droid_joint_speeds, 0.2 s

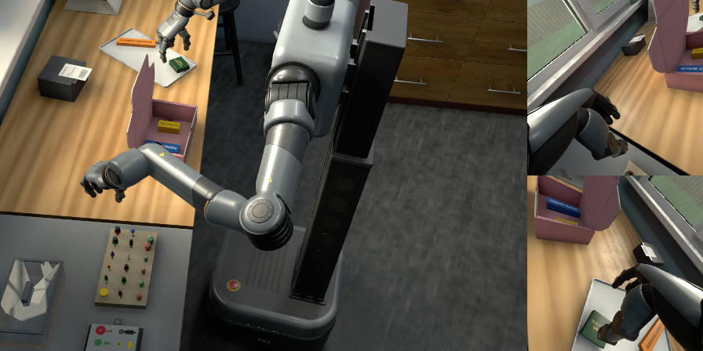R joints 13 84 -34 118 81 -44 -15, 490 -321 849, -6 -10 -99, 68 73 -11, 49, tips 17 2 123, 28 90 125, 6 44 74, -13 40 67. L joints -15 80 -6 127 68 -42 11, 466 320 883, -3 -8 -100, -90 43 0, 39, tips 16 -19 124, 26 -74 125, 6 -74 125, -15 -75 121. Torso joints 657. Base. Camera 30 1249 2095, 4 -67 -74, -98 -19 11

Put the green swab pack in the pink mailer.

[-0.47, 0.34, 0.41, -0.29, 0.81, 0.58, -0.26, 0.49, 0.000, 0.000, 0.000, 0.000, 0.000, 0.000, 0.000, 0.000, 0.000, 0.000, 0.000, 0.000, 0.00, 0.00, 0.00, -0.02, 0.02, 0.00, -0.02, 0.59, 0.000, 0.000, 0.000, 0.000, 0.000, 0.000, 0.000, 0.000, 0.000, 0.000, 0.000, 0.000, -0.001, 0.000, 0.000, 0.00]
